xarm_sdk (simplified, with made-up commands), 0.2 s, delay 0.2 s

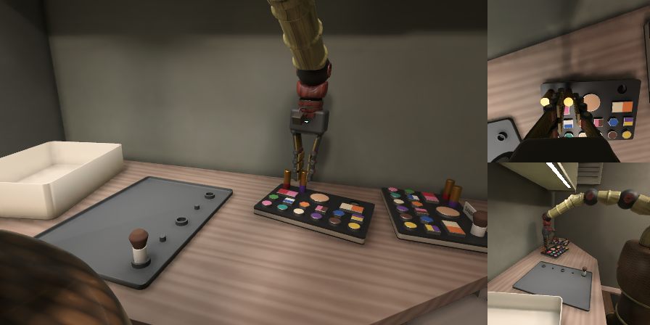R 852 -73 75, 0 0 -100, -14 -99 0, 17. Base. Camera 80 -189 350, 89 34 -31, 37 -93 2
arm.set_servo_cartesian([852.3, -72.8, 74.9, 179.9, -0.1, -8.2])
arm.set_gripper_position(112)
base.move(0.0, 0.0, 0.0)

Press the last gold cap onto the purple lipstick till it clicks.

arm.set_servo_cartesian([853.0, -72.6, 68.3, 180.0, -0.1, -8.2])
arm.set_gripper_position(0)
base.move(-0.1, -0.1, 0.0)
